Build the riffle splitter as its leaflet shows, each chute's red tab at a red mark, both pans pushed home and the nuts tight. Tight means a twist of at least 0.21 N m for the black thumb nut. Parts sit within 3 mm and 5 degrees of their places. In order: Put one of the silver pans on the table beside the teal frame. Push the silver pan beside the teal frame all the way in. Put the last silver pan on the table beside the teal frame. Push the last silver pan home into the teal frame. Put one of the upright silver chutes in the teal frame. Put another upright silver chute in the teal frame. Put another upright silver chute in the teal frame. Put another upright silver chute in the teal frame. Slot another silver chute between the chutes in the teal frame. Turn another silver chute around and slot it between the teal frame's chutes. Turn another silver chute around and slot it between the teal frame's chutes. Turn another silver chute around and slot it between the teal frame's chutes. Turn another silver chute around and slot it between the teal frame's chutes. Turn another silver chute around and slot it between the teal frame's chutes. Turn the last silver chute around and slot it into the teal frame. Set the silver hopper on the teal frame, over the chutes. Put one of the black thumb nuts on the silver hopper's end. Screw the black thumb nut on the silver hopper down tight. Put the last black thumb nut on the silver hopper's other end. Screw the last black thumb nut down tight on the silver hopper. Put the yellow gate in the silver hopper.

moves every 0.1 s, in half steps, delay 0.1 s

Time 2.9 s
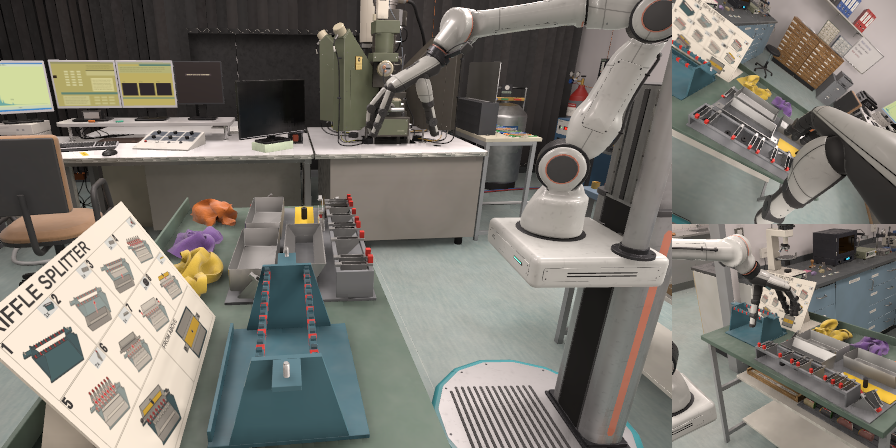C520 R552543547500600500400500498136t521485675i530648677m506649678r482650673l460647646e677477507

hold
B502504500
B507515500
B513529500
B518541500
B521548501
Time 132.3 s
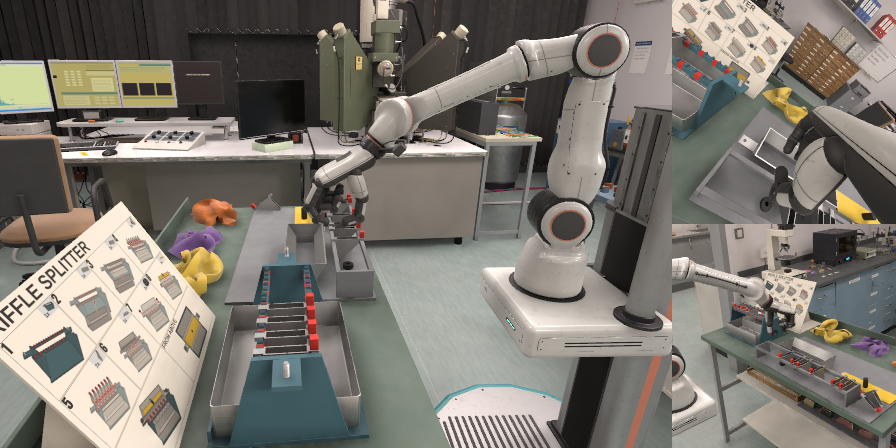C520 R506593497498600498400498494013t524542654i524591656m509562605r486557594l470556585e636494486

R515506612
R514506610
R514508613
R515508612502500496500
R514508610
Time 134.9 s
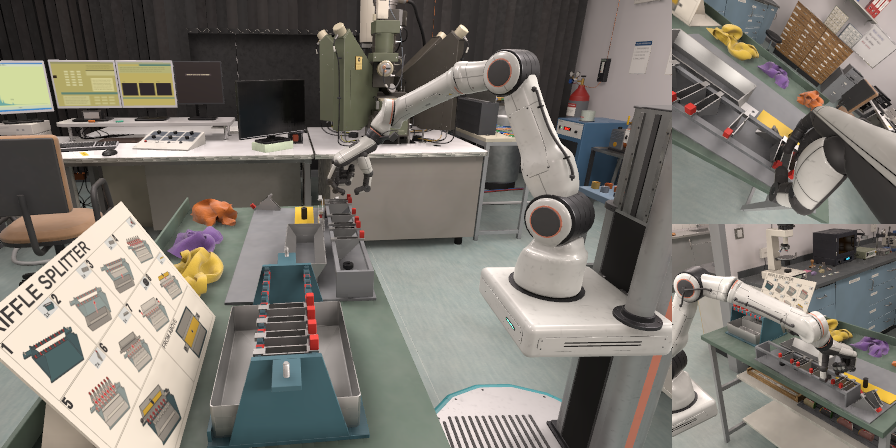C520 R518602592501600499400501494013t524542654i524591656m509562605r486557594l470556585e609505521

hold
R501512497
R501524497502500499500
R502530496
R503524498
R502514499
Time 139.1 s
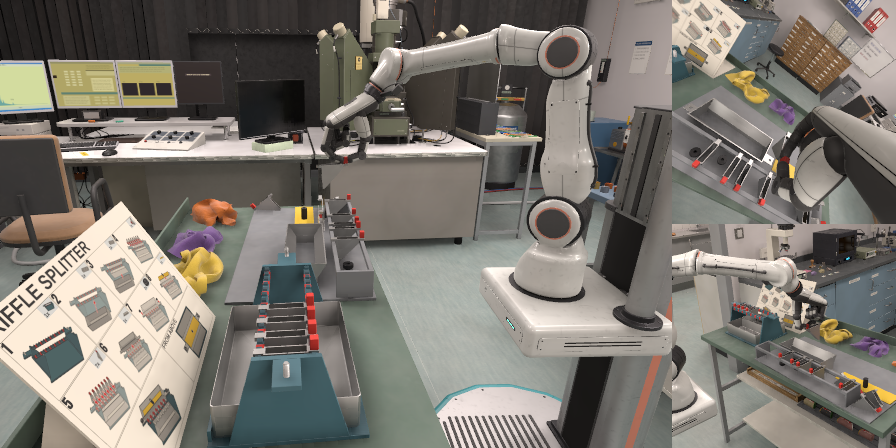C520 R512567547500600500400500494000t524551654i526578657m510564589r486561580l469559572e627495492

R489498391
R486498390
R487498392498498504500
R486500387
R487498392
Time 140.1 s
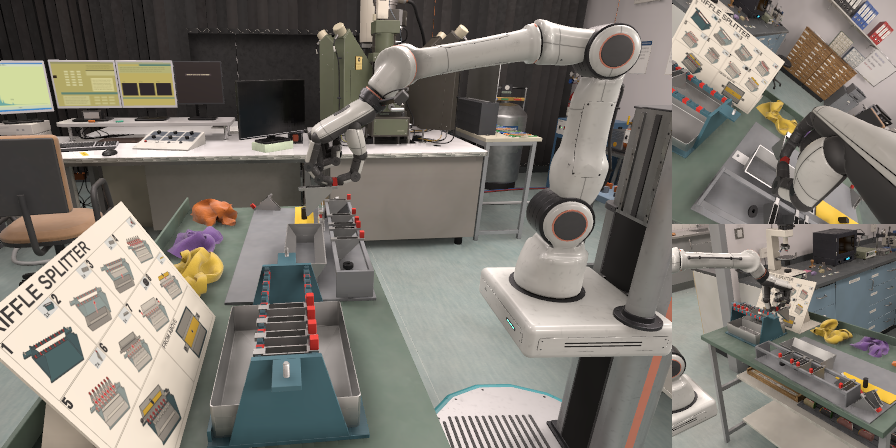C520 R504566487497600501400498494000t524551654i526578657m510564589r486561580l469559572e641494486

R488498389
R486500390
R486500390499498503500
R487500392
R487500392
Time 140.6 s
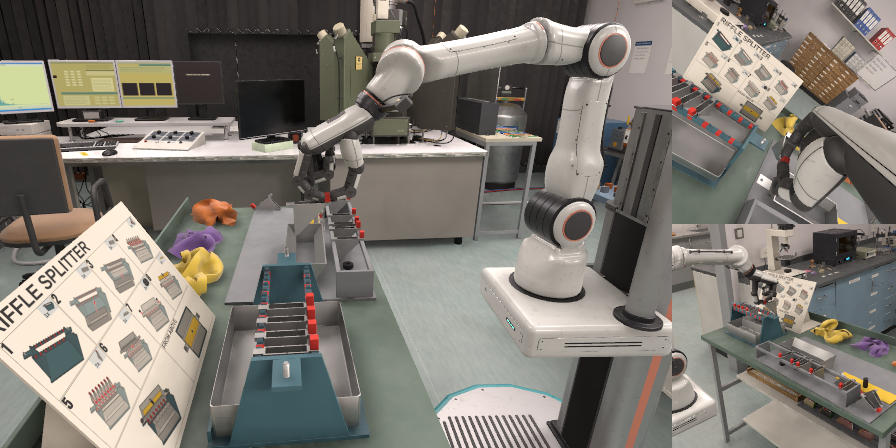C520 R500567456497600502400497493000t524551654i526578657m510564589r486561580l469559572e635494486

R488502393497500502500
R489504391
R489508395
R488512405497498502500
R489516417
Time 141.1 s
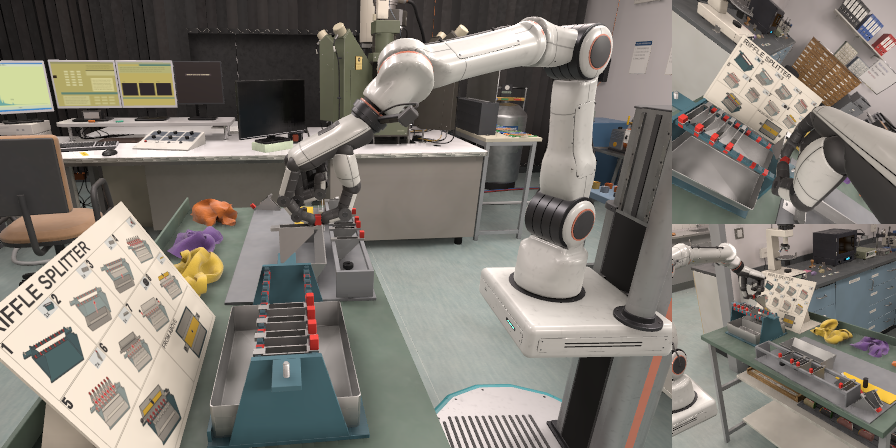C520 R496568426495600502400496493000t524551654i526578657m510564589r486561580l469559572e623495480

R493522449
R498526478
R502516496
hold
hold
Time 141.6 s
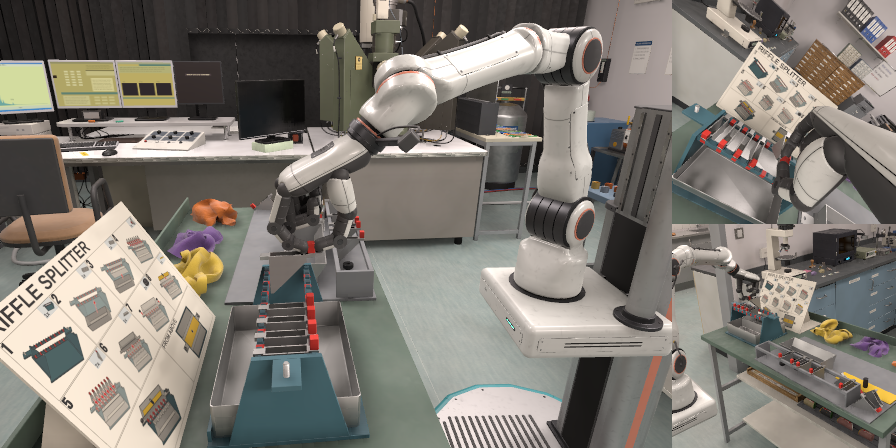C520 R494574413495600501400495493000t524551654i526578657m510564589r486561580l469559572e617497475

hold
hold
hold
R502498506
R501498509
hold
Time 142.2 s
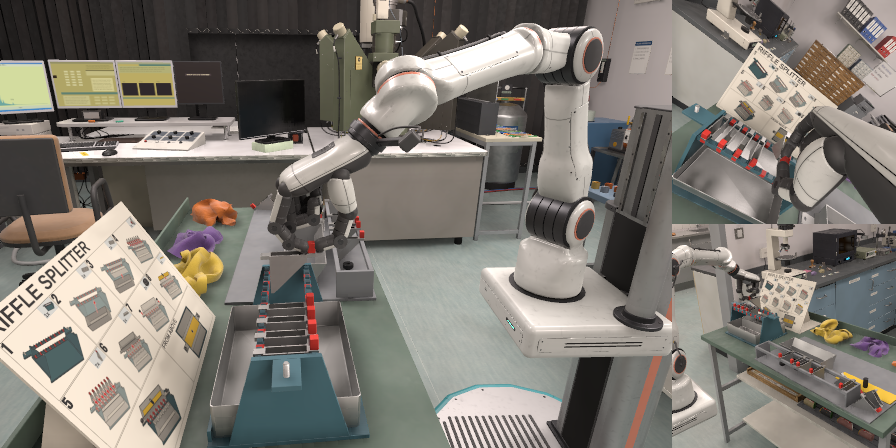C520 R494574414495600500400495493000t524551654i526578657m510564589r486561580l469559572e617497475

R502496503
R503496501501500502500
hold
R501500502
R502510503498502501500
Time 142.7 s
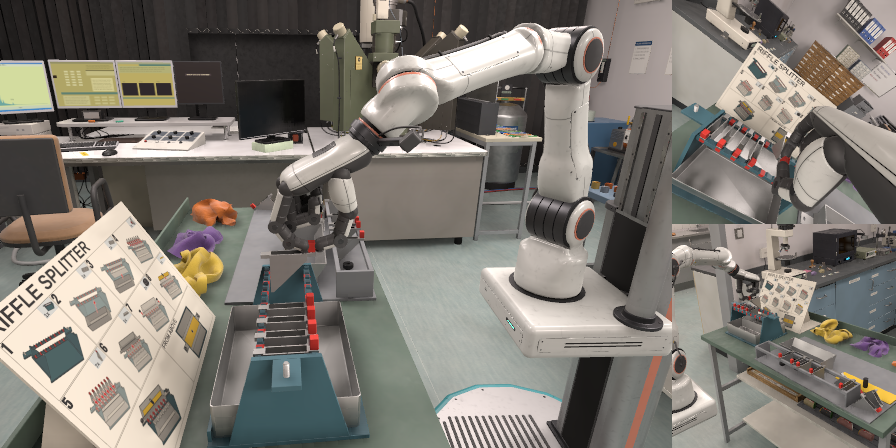C520 R494574414494600501400494493000t524551654i526578657m510564589r486561580l469559572e617497476

R501520502497504499500
R500528500
R501536502
R501544502
R498546501
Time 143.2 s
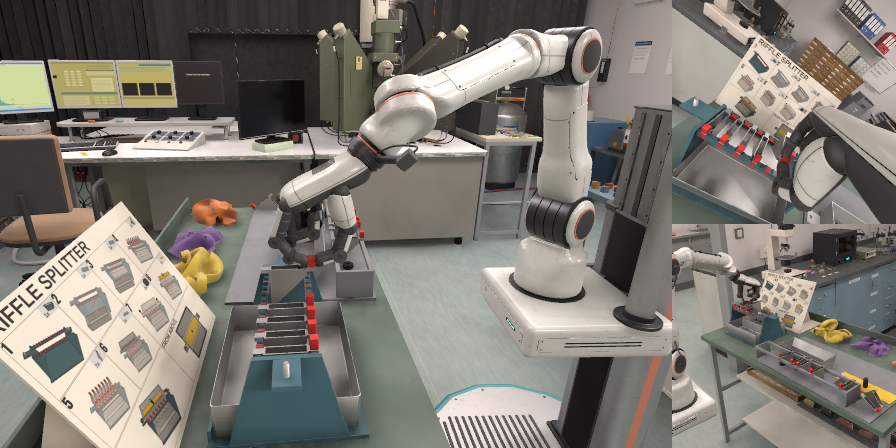C520 R494581414495600500400495494000t524551654i526578657m510564589r486561580l469559572e616497475

R497540502
R497528502
R499518503
R499514503
R499512503498502501500
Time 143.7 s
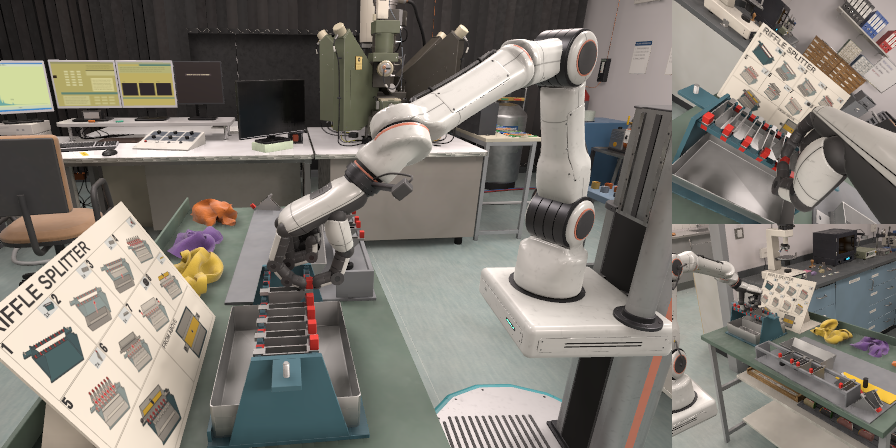C520 R493591414495600500400495494000t524551654i526578657m510564589r486561580l469559572e614498473

R501510502
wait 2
Rt502508497
R501500502t501504499i501496498
Rt500499500i500500501
Ri500501500
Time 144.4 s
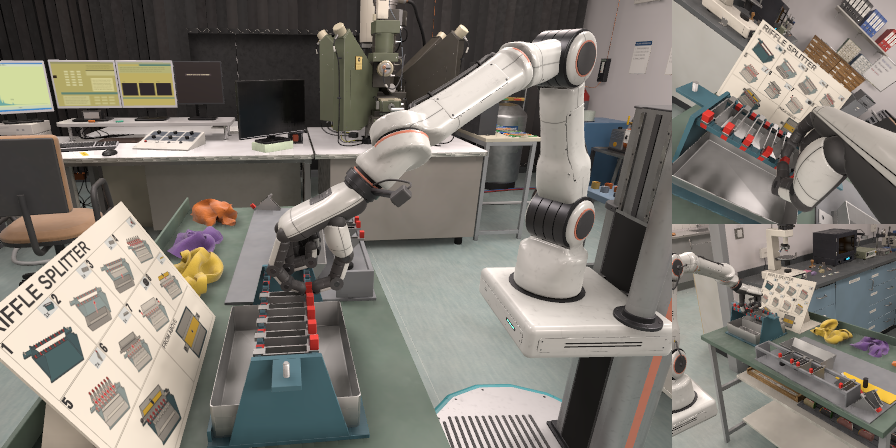C520 R493593413494600499400494495000t524550654i526579657m510564589r486561580l469559572e613498473

Rt500498500i500502500
Rt500498500i500502499
R502498503t500497500i499503500
Rt500493500i498510500m500498507r500498505l500499502
Rt500495500i499508500m500497510l501497508
Rt500498500m499498510r500496506l500498505
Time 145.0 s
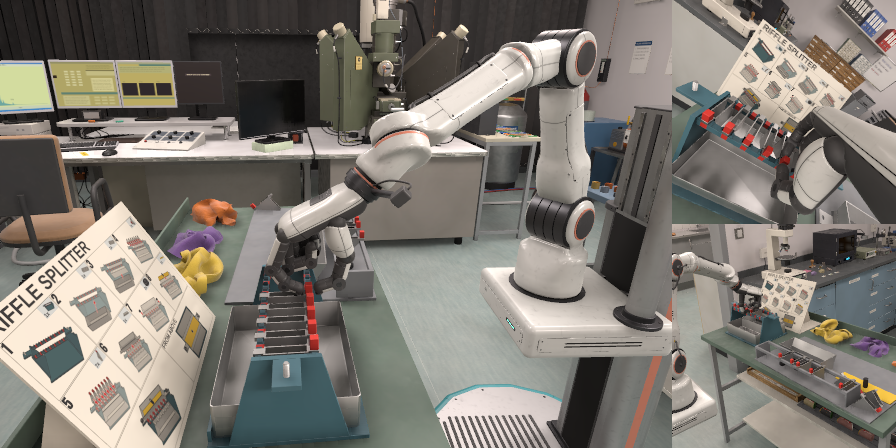C520 R493593414494600499400494495008t524545654i525585657m510563591r486560581l469559573e613498473

Rm499500508r500498508
Rm500501506l501498504
Rm500500503r500501505
R502488503m500501502l501499504
R503472505i500501500r500500502
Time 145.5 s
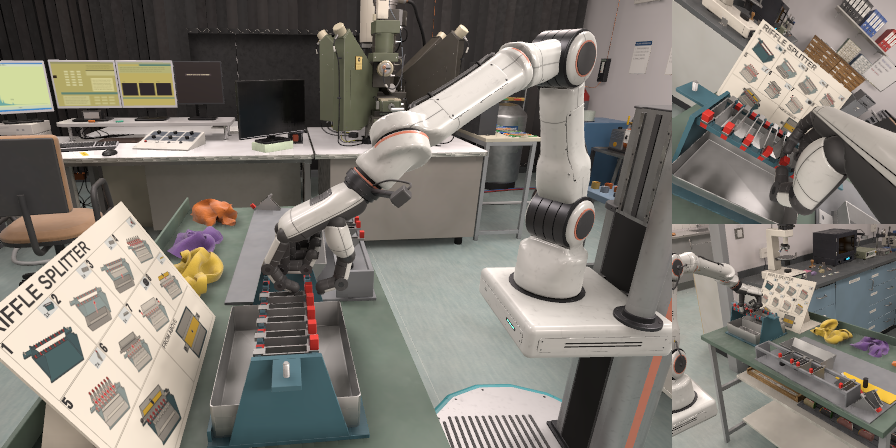C520 R493593414494600499400494495011t524543654i525590657m509561604r486557592l470555582e613498473

R502466522501504502500l500501502
R503476548502510503500m500500501
R503488574502516503500
R502496594503522505500
R502498606504526507500
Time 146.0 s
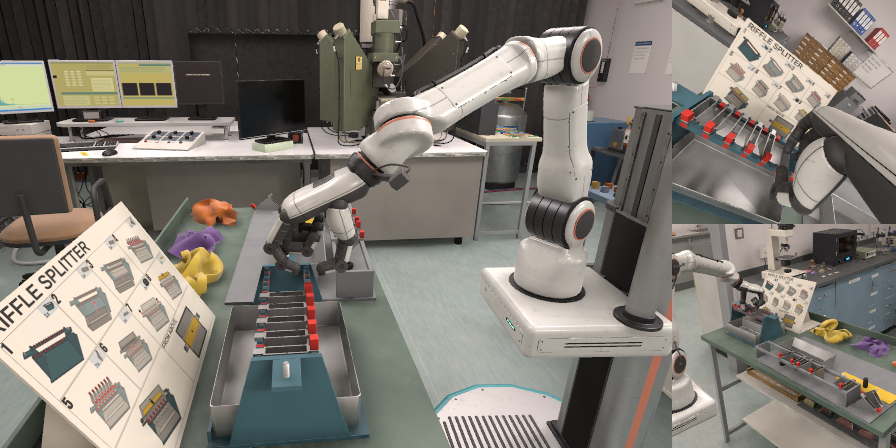C520 R493587423492600501400492502012t524543654i525591657m509562605r486557594l470555584e617496476

R503500608506526506500
R501500609508526505500
R501500612508526505500
R502498610508526505500
R501498609508526505500
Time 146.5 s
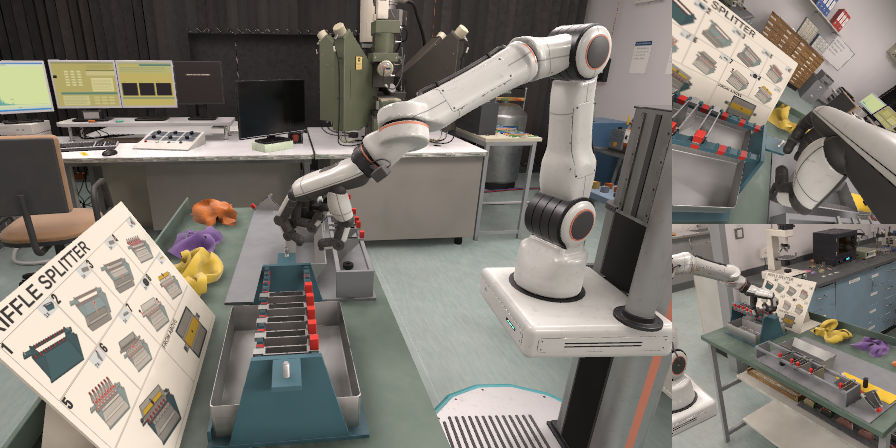C520 R493587452488599507404487525012t524543654i525591657m509562605r486557594l470555584e625495482

R501500612509526503500
R500500610509526503500
R501500612509526503500
R500500607510526505500
R501500609510526505500
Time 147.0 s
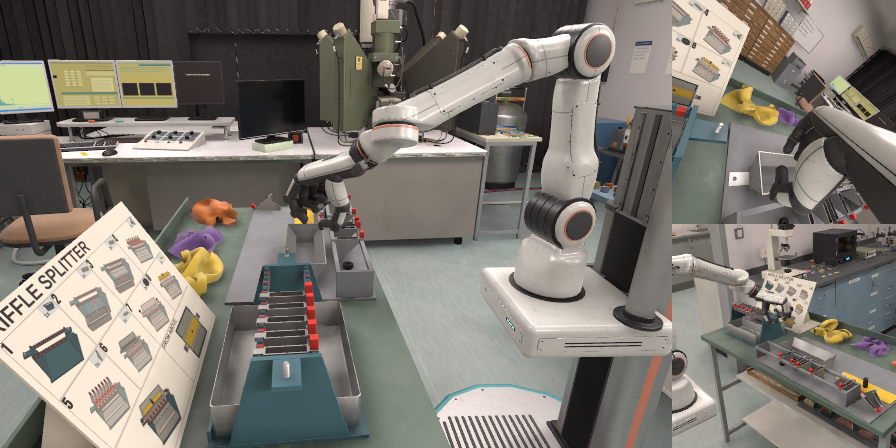C520 R493587482487598516413481546012t524543654i525591657m509562605r486557594l470555584e627495485

R500500607509526503500
R500500610509528503500
R500500610511528502500
R500500610510526501500
R499500608510526501500
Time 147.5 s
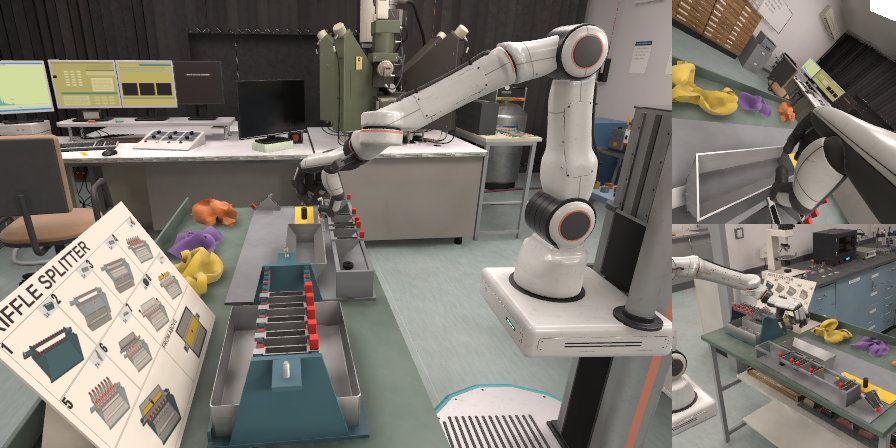C520 R493587512489596525427475564012t524543654i525591657m509562605r486557594l470555584e624495486

R499500608511526502500
R498500606511526502500
R499500608510526501500
R498500611510526501500
R498500611512526500500
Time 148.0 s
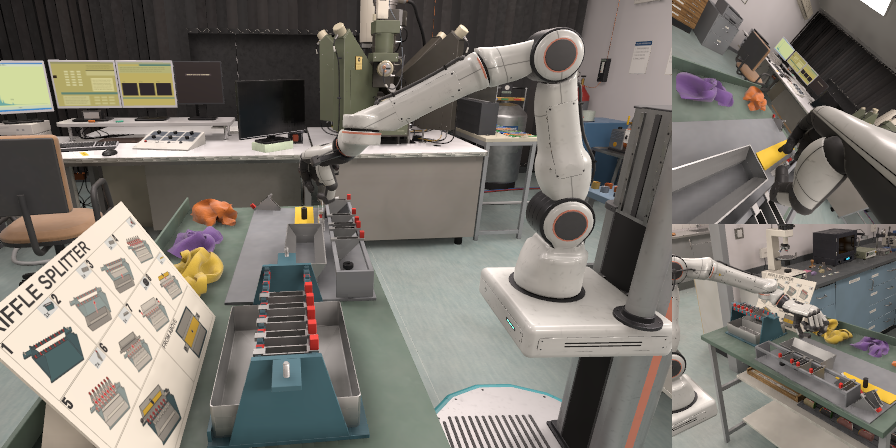C520 R493587542496594533444470578012t524543654i525591657m509562605r486557594l470555584e614497488

R497500609512526500500
R497500609512526500500
R499500608512526500500
R499504608512526500500
R497510609511528498500
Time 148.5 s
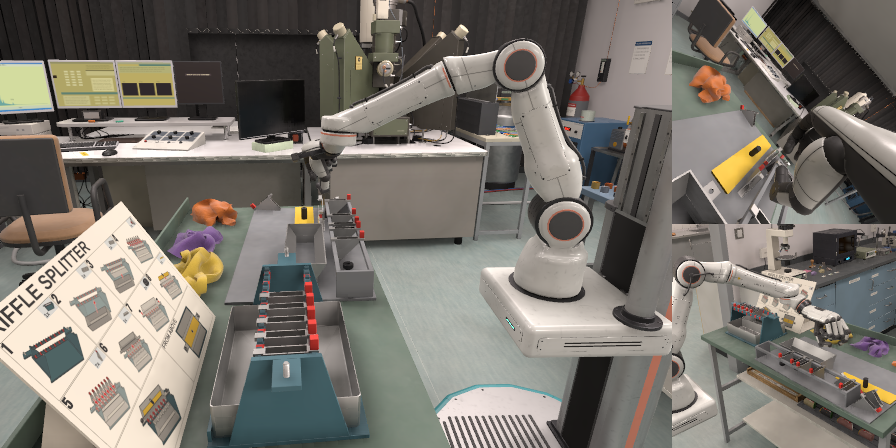C520 R493587572506591540464464586012t524543654i525591657m509562605r486557594l470555584e599502495

R496518608511528498500
R495524606511524498500
R497536602509522496500
R499550598509522496500
R498558585509520499500
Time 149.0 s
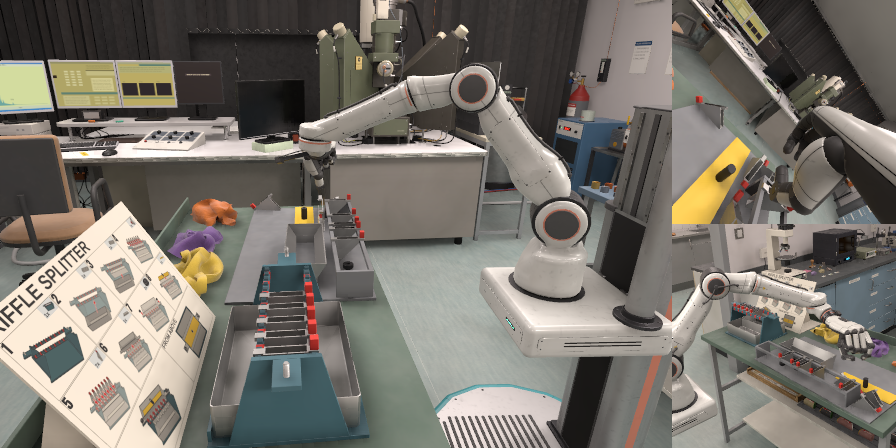C520 R493593601519588543485459590012t524543654i525591657m509562605r486557594l470555584e582515507

R497558573509518499500
R499550553508512497500
R500540526
R501522509503502501500
hold
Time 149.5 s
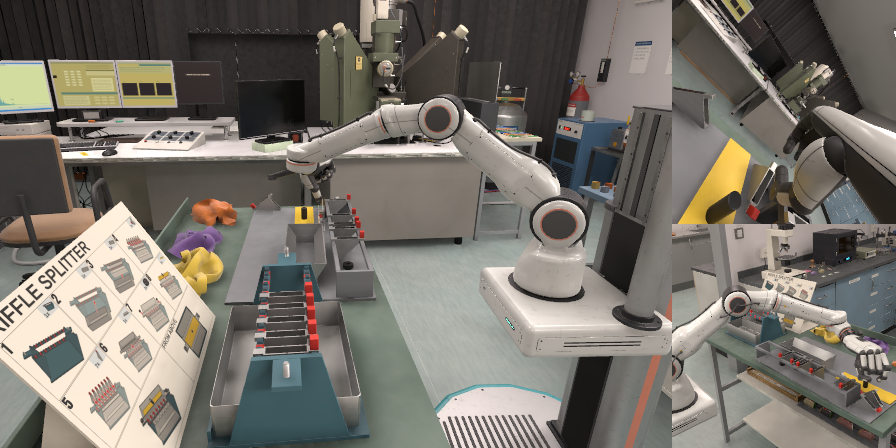C520 R493607619527585544496455589012t524543654i525591657m509562605r486557594l470555584e570531517

hold
hold
R502498499
hold
R502498496
hold
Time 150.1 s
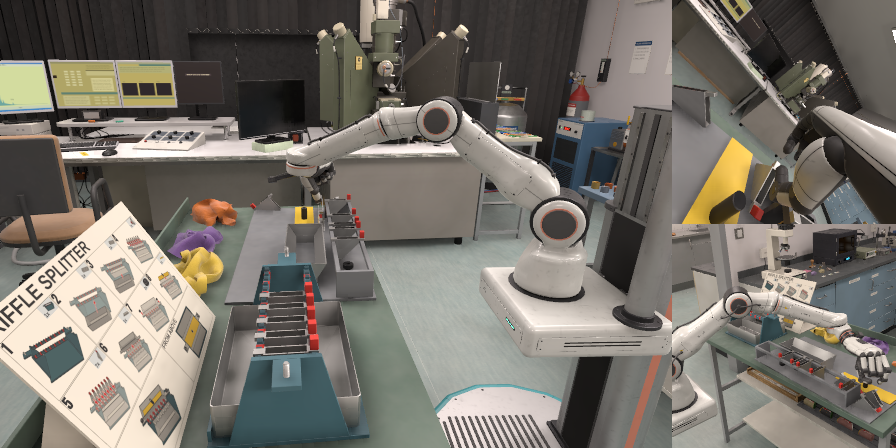C520 R493609619527585544497455589012t524543654i525591657m509562605r486557594l470555584e569532518

hold
hold
R507510503
R511522510
R513528513
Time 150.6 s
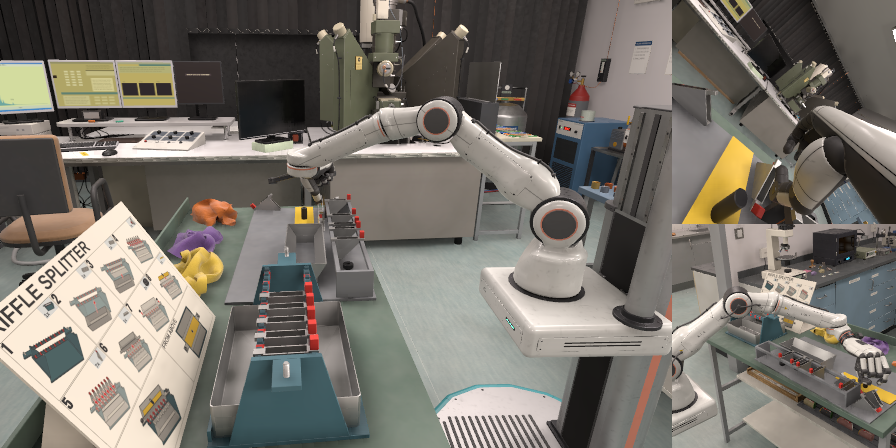C520 R494610619527585544497455589012t524543654i525591657m509562605r486557594l470555584e569532518

R512522511
R508512505
hold
hold
Rt500502501i500497500
Rt500504501i500495500
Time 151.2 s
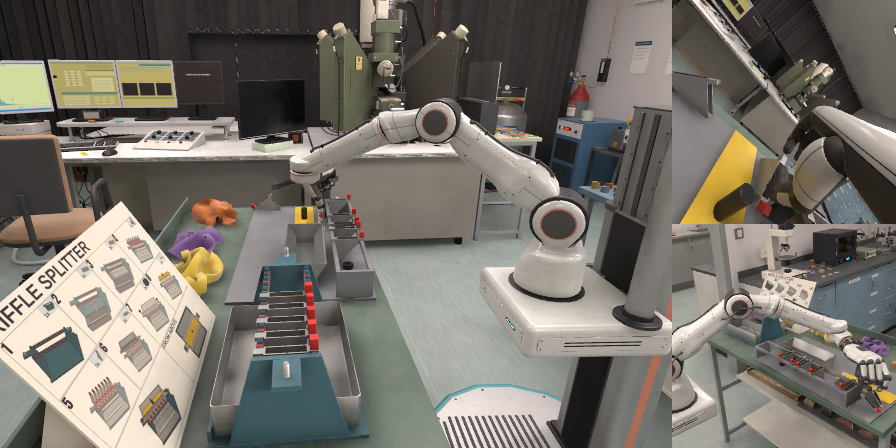C520 R495614621527585544497455589012t524543654i525591657m509562605r486557594l470555584e569533519

Ri500494500
Rt501503500i501494500
Rt500503500i500499500
Ri500500499
Rt500503500
Rt500503500
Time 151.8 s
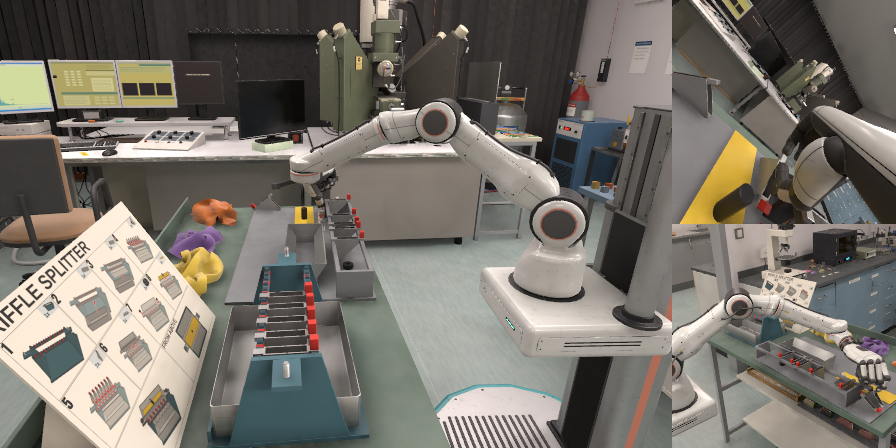C520 R495614621527585544497455589004t524549655i525587657m509562606r486557594l470555584e569533519

Rt500504500
hold
Rt500503500
Rt500503500
Rt500503500
Rt500503500
Rt500503500
Rt500503499
Rt500503499
Rt500499500
Rt501501498i501496498m500500499r500500499l500500499
Rt501505497i501493497m500500495r500500496l501501496
Rt501508496i502491496
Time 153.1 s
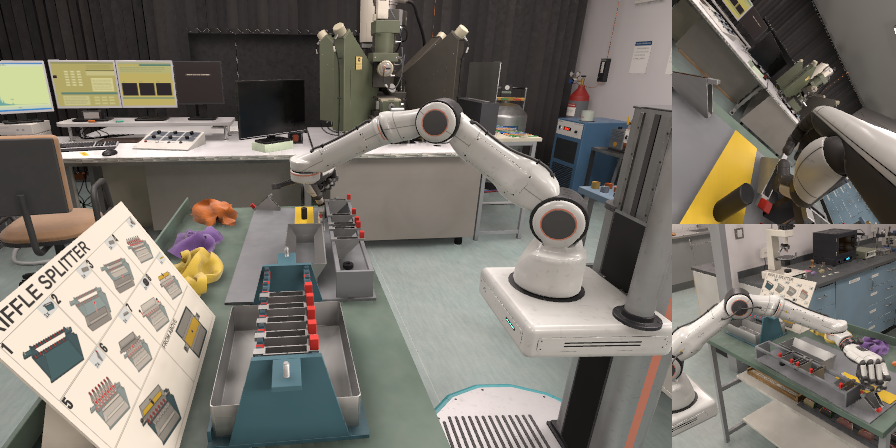C520 R495614621527585544497455589000t524555654i525587657m509562605r486557594l470556584e569533519

R502498499m500500495r500500496l501501496
Rm500500496r500500496l501501497
Ri501491496m500500496r500500496l501501497
Rm500500496r500501496l500501497
Rt501506497i501493497
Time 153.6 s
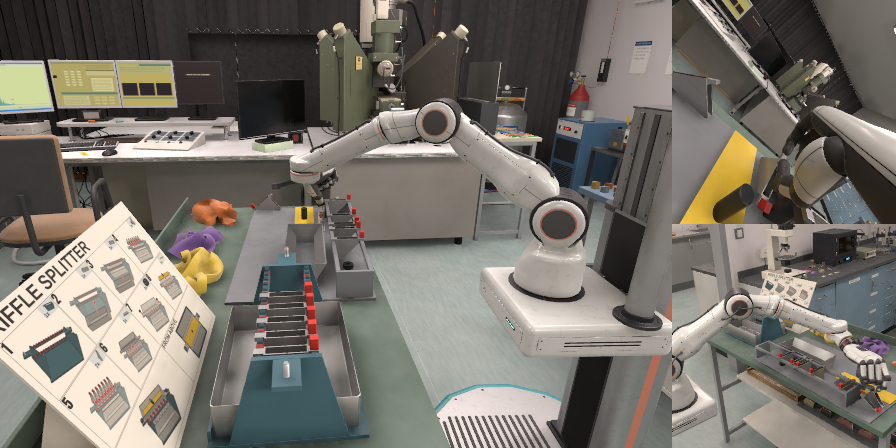C520 R495614621527585544497455589000t525555654i526587657m509562597r486557587l470557578e569533519

Rt501502499i501498499m500500501r500500501l500500501
Rt500499500i500501500m500500503r500499503
Rt500498500
Rt500497500i500502500
Rt500497500i500503500
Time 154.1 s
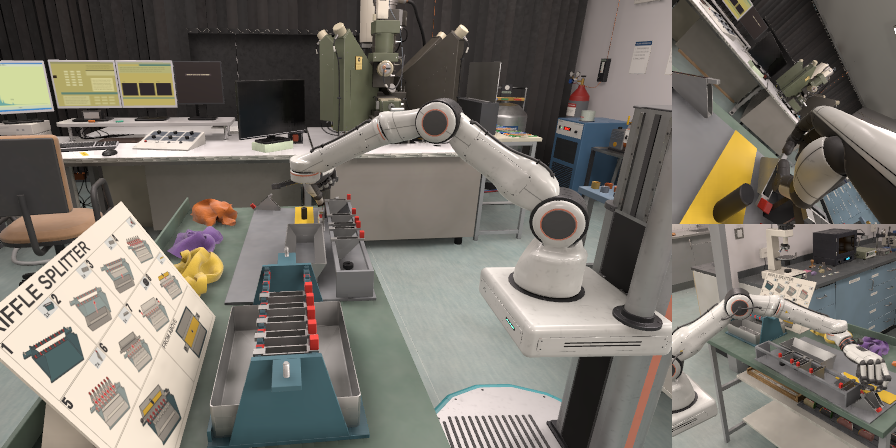C520 R495615621527585544497455589000t525554654i525588657m509562598r487557588l470558578e569533519

Rt500496500i500504500
Ri500502500
Ri500499500
Ri500498500
Ri500498500
R503498501498500501500
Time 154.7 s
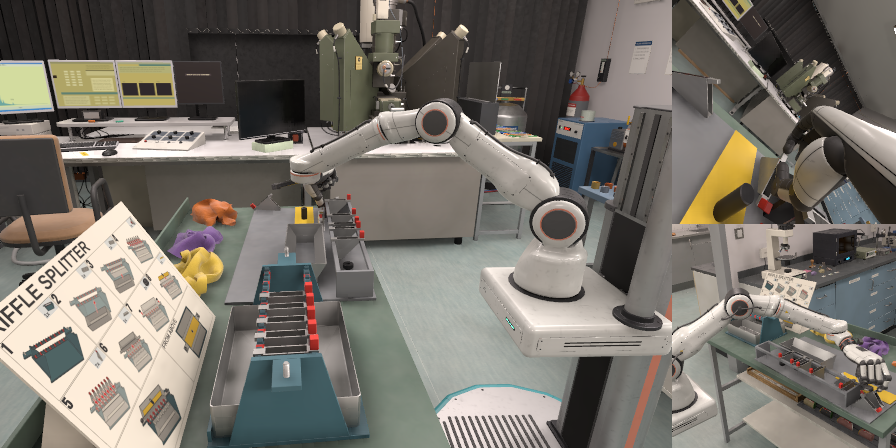C520 R495615621527585544497455589006t525549654i525590657m509562598r487557588l470558578e569533519

R503500501494500502500t500501501i500497500m500500508r499501506l500498507
Rt500503500i500495500
Ri500495500
R502498499t500503500i500500499r500500501
hold
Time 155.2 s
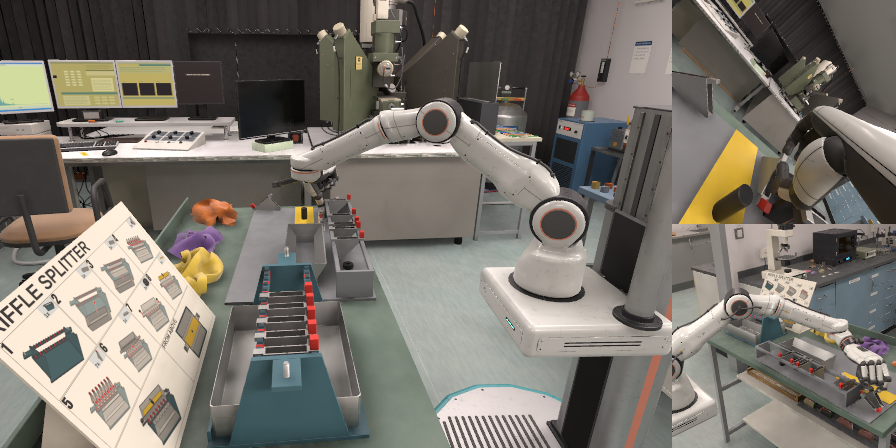C520 R495615621527587542497457590002t524551654i525587657m509562605r486557594l469556585e569533520

Rt500503500
hold
R502498499500502500500
Rt500503500
R502498499500500500500
hold
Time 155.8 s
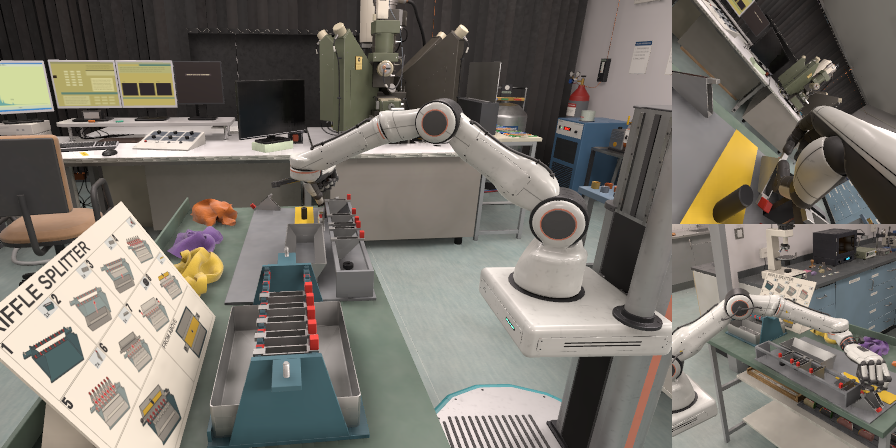C520 R495615621527587542497457590000t524554655i525589657m509562606r486557594l469556585e569533520

Rt500503500
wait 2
Rt500503500
hold
Rt500503500i500499500
Rt500501498i500496498m500500499r500500499l501500499
Rt501504497i501493497m500499495r500500496l501500496
Rt502507495i502490495
Ri502491496m500500495r500500496l501501496
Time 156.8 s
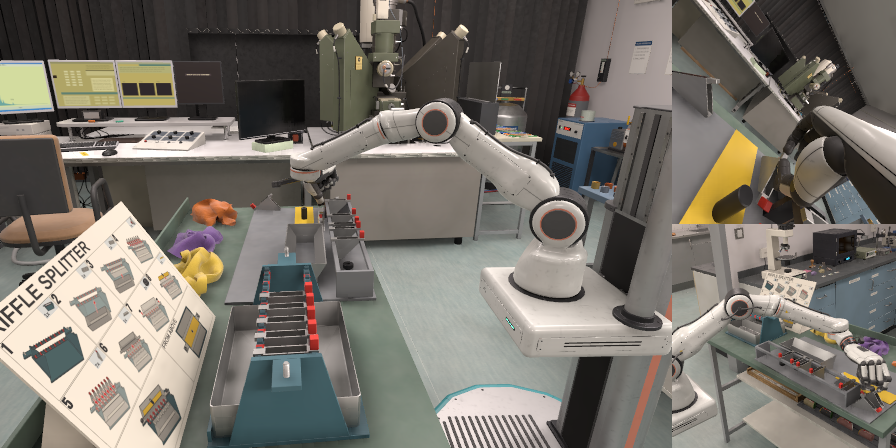C520 R495615621527587542497457590000t524556655i525589656m509561602r486557591l470556582e569533520

Rm500500495r500500496l501501496
Rm500500496r500500496
Rm500500496r500501496l500501497
Rm500500496r500501496l500501497
R502498499m500500496r500501496l500501497
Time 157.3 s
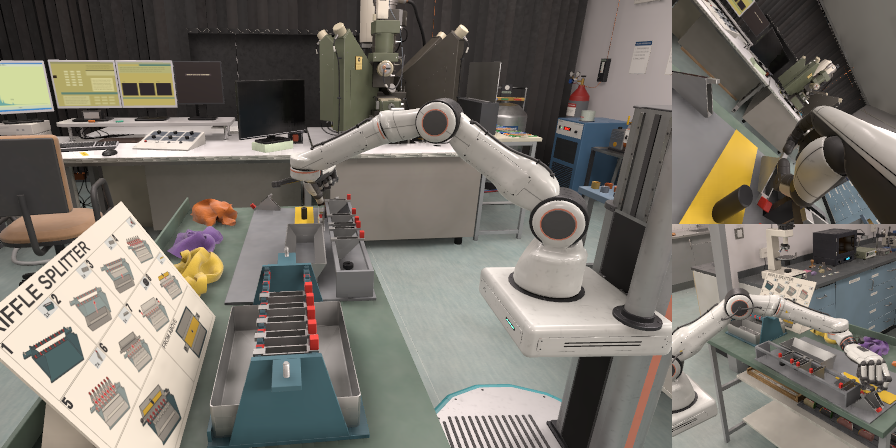C520 R495615621527587542497457590000t524556654i525589656m509562595r486557585l470557577e569533520

R502492499m500501496r500501496l500501497
R502482499
R502468499t501508496m500502498r499502498l500501498
R502454499
R502438499
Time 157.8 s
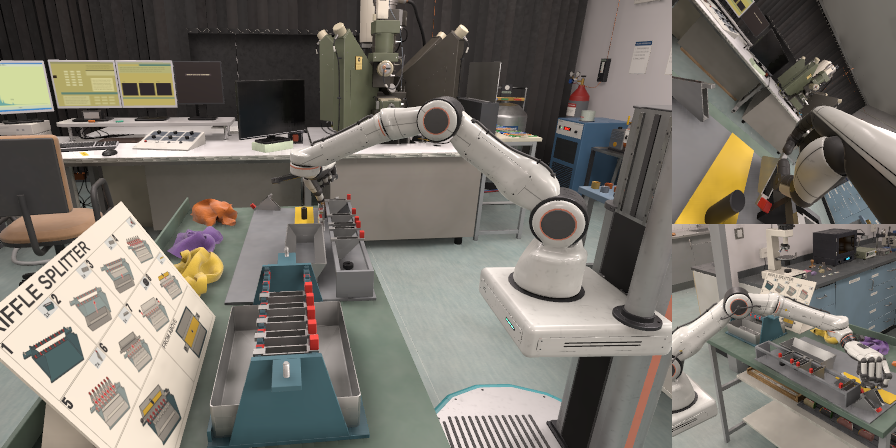C520 R495611621527587542497457590000t524556655i525588656m509563590r486559580l469559572e570532519

R502430499i501492497m500500499r500502499
R503442498
R503458498
R502478499
hold
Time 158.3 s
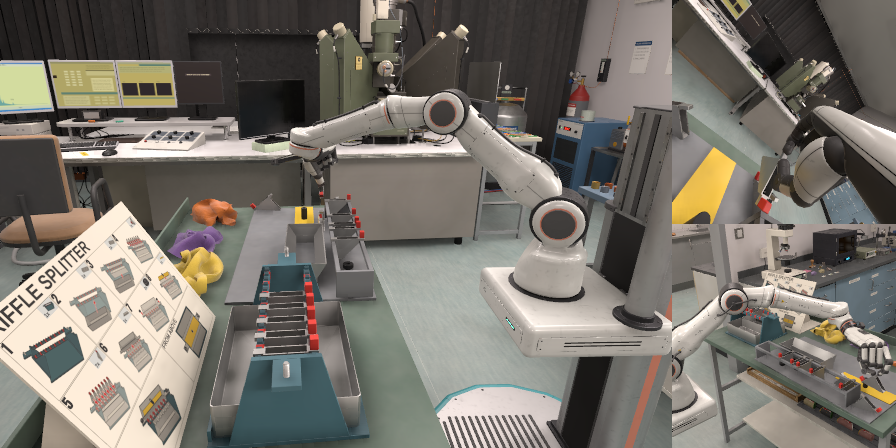C520 R495597621527587542497457590000t524556655i525588656m509564589r486561579l469559572e573527518

hold
hold
R501478494
R501458490500498500500
R500438471497492499500
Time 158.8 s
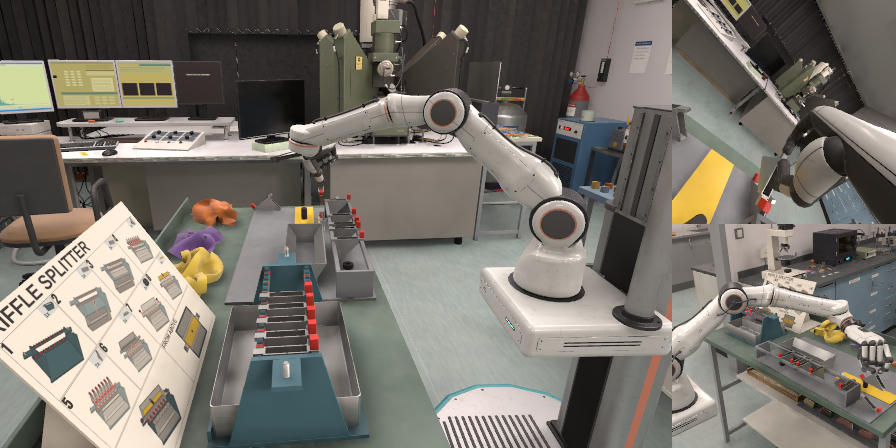C520 R495594621527587542497457590000t524556655i525588656m509564589r486561579l469559572e573527518

R500430452493488500500
R499420439493484500500
R498418430490482499500
R497428421490482499500
R494438411490482499500
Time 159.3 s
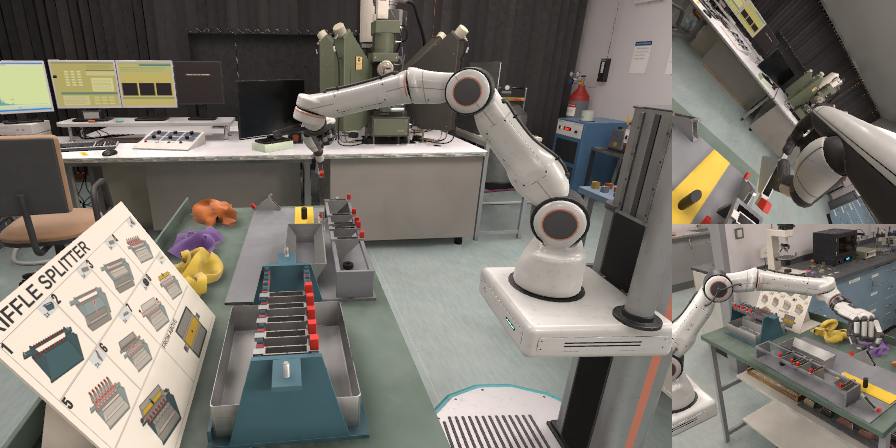C520 R494574606522589540484463592000t524556655i525588656m509564589r486561579l469559572e583515510

R495452401489478498500
R496466398488474496500
R495478396486474497500
R494486395485474495500
R494492395487474494500
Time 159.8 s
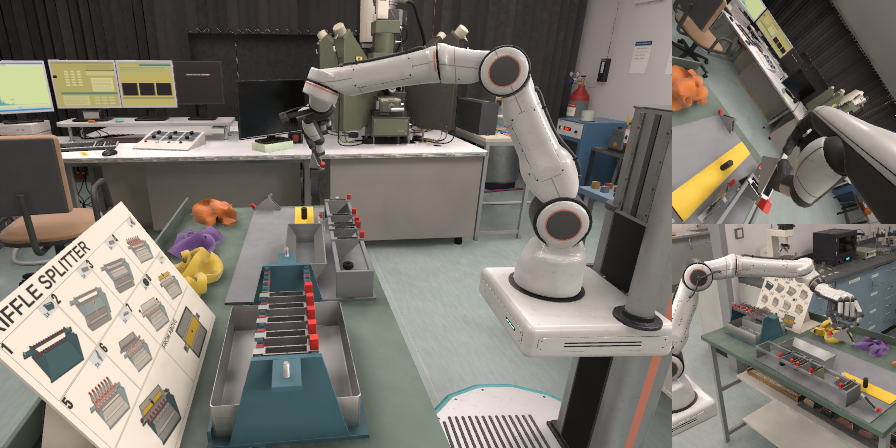C520 R491565579516592535463472589000t524556655i525588656m509564589r486561579l469559572e596504499

R494496395487476494500
R493498393487476494500
R493498393487476494500
R493498390487476494500
R494498395488476493500
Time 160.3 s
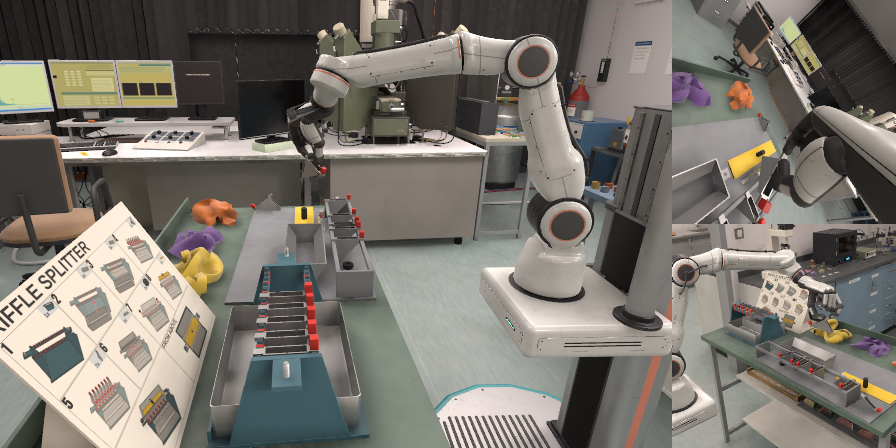C520 R488564549513595530441483579000t524556655i525588656m509564589r486561579l469559572e605499491

R493500393488476493500
R493500393488476493500
R491500391489476490500
R493498393489476490500
R491500394490476492500
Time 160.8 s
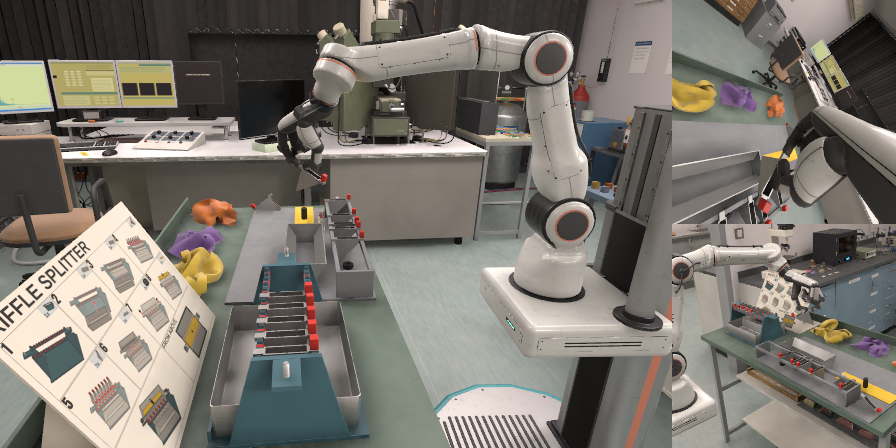C520 R486564519514596525424494565000t524556655i525588656m509564589r486561579l469559572e609498487

R493498393490476492500
R491500391491476489500
R490498392491476489500
R491498394492476491500
R491500394492476491500
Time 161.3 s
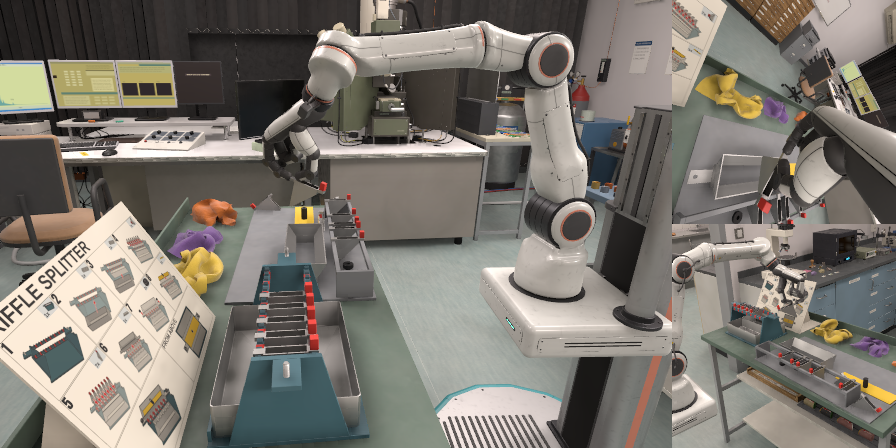C520 R483564490517596523411505546000t524556655i525588656m509564589r486561579l469559572e607499482

R493500393492476488500
R490500392492476488500
R489502391492474488500
R490504392494472487500
R491506394495474489500
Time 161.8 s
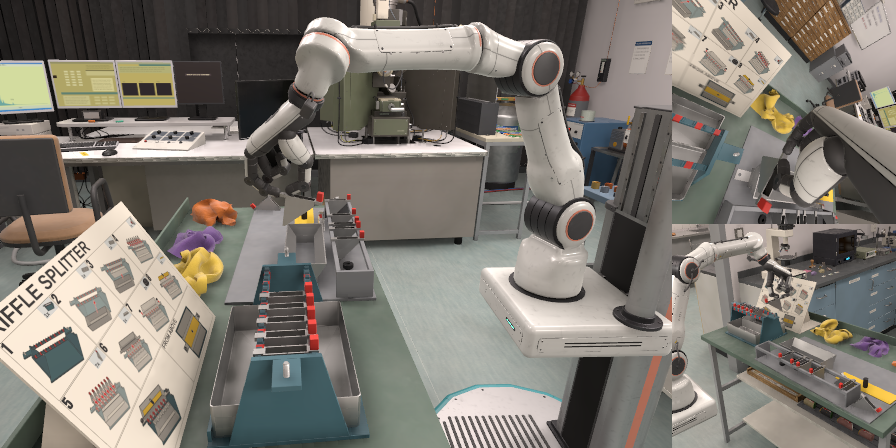C520 R480565460522595523404517523000t524556655i525588656m509564589r486561579l469559572e599502475

R492508396495476489500
R492514396496478491500
R490520397496480491500
R492526403498480489500
R493528423499482491500
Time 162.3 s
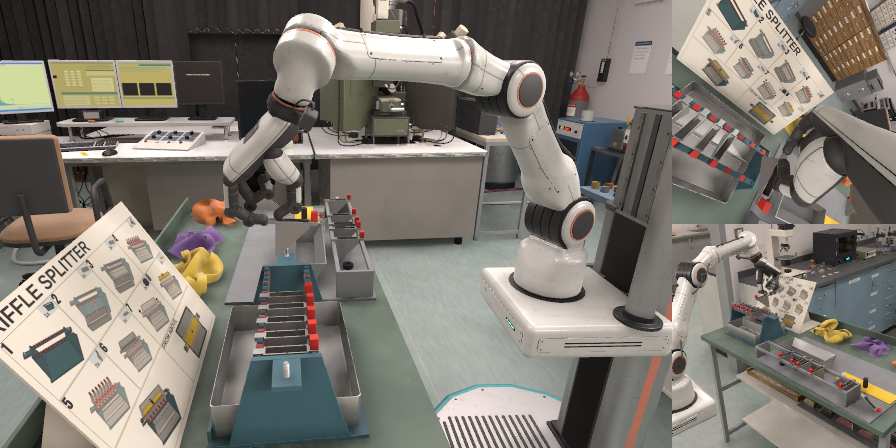C520 R478568431526593527404527501000t524556655i525588656m509564589r486561579l469559572e587512464

R496530453497488495500
R497528481
R501516497
hold
R502498503
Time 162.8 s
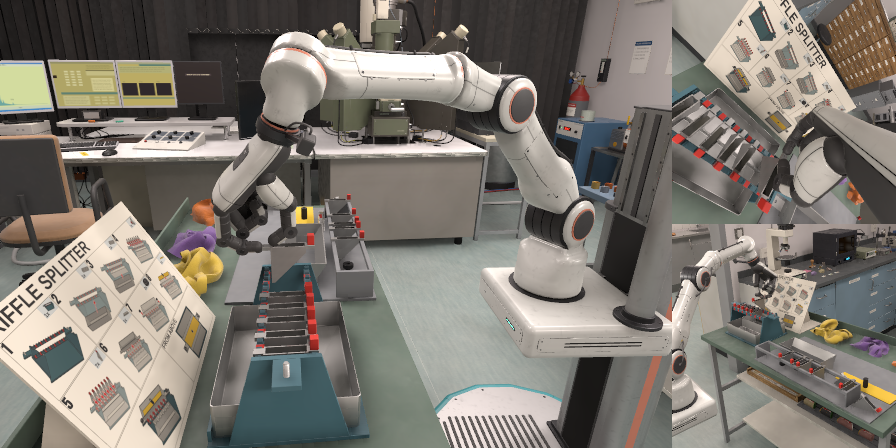C520 R477575422528592528405530494000t524556655i525588656m509564589r486561579l469559572e581518458

hold
R500500504
R502508503
R502518503497502499500
R501528502
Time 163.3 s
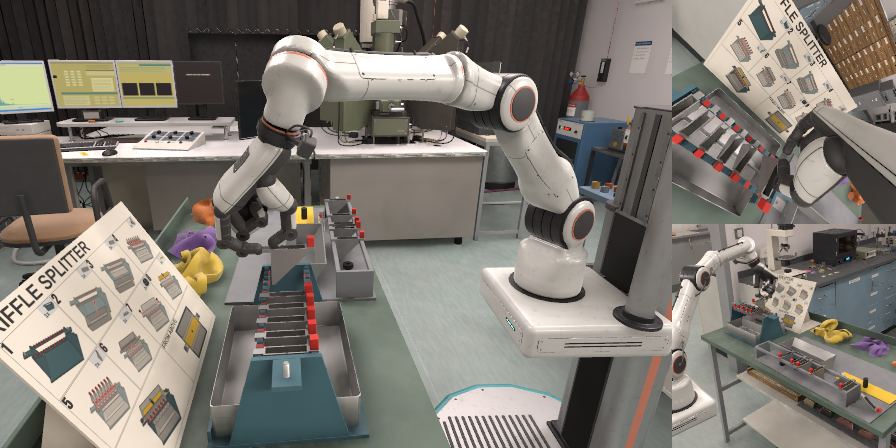C520 R477577422527592528405530494000t524556655i525588656m509564589r486561579l469559572e582517459

R499534503
R499542503
R499546503
R498540501
R498530501
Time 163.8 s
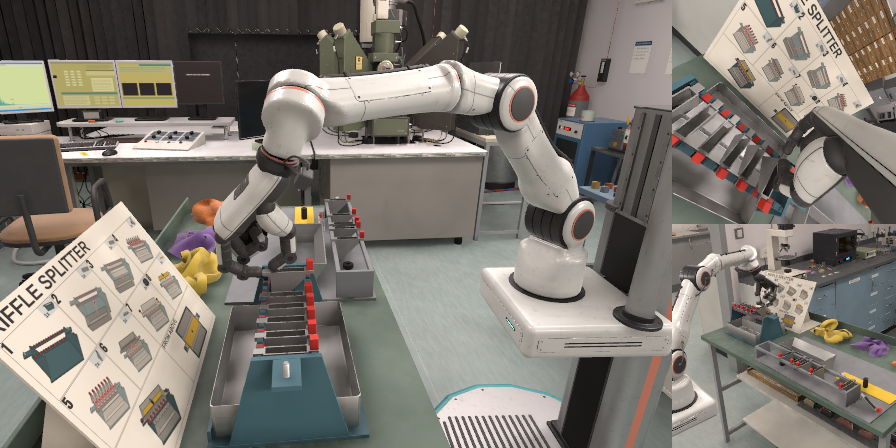C520 R476588422528592527405531494000t524556655i525588656m509564589r486561579l469559572e582517459

R497520502
R499516503
R501512502
R503510501
R501506502
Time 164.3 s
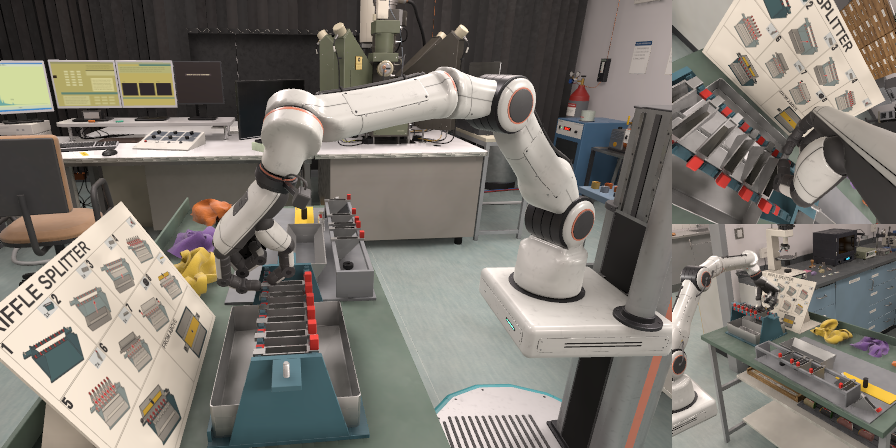C520 R476594422528592527405530494000t524556655i525588656m509564589r486561579l469559572e581518459

hold
hold
R501498502
hold
Rt502510494i501494497
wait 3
